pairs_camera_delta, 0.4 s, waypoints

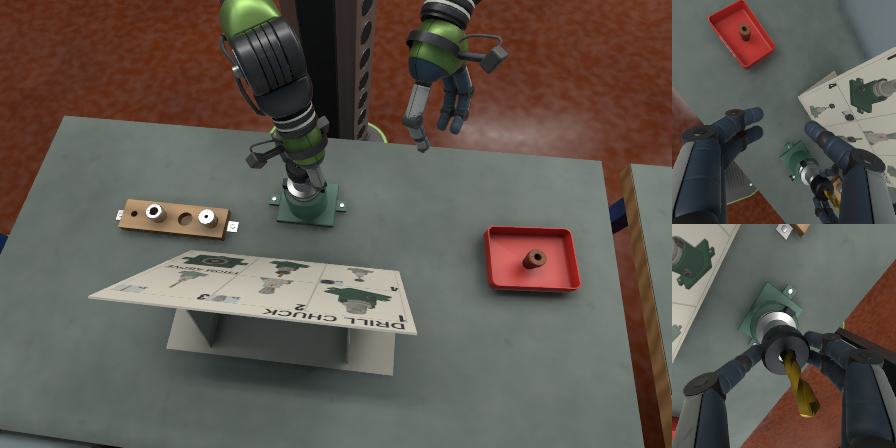R -62 -100 698, -8 21 97, -56 -82 13, 43, tips 0 -31 145, 12 29 146, -12 29 146. L 147 -135 578, 15 73 66, -71 55 -44, 45, tips 0 32 145, 12 -30 146, -12 -30 146. Base. Camera 762, -3 -38 -93

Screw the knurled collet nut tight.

R: position x=+0 y=-1 z=+0 rotation rx=-0.1 ry=-1.9 rz=-4.8 grip=+3 thumb thumb_x=+0 thumb_y=-2 thumb_z=+0 index index_x=+0 index_y=+2 index_z=+0 middle middle_x=+0 middle_y=+3 middle_z=+0 | L: position x=+0 y=+0 z=+0 grip=+1 thumb thumb_x=+0 thumb_y=+0 thumb_z=+0 index index_x=+0 index_y=+0 index_z=+0 middle middle_x=+0 middle_y=+0 middle_z=+0 | base forward=+0 left=+0 turn_left=+0.0
